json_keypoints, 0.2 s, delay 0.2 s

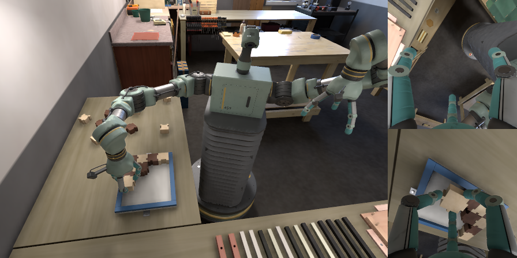R 602 -368 71, -1 0 -100, -94 -35 1, 47, tips 0 -30 146, 28 17 146, -28 16 146. L 318 311 291, 0 0 -100, 0 -100 0, 142, tips 0 82 147, 71 -41 147, -71 -41 147. Base. Camera 982 -50 703, -75 -14 -64, -21 98 3
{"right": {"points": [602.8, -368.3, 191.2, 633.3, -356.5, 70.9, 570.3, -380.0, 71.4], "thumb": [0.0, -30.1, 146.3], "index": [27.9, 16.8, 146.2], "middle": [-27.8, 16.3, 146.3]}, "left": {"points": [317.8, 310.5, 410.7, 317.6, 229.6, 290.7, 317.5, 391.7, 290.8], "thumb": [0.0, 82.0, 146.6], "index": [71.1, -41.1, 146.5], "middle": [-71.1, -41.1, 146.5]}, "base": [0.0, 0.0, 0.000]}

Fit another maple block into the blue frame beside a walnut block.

{"right": {"points": [603.1, -368.0, 185.3, 626.7, -358.8, 65.2, 577.6, -377.2, 65.5], "thumb": [0.0, -19.8, 143.0], "index": [13.0, 10.4, 141.2], "middle": [-12.8, 9.9, 141.2]}, "left": {"points": [317.8, 310.5, 410.8, 317.5, 229.5, 290.8, 317.3, 391.6, 290.8]}}
